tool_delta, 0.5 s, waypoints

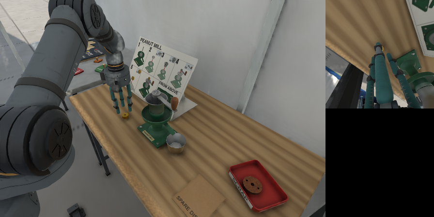R -187 515 645, 0 100 -1, 69 1 73, 46. Base. Camera 573, -1 63 78, 100 1 0

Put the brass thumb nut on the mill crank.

R498499541499501502500 B500500500
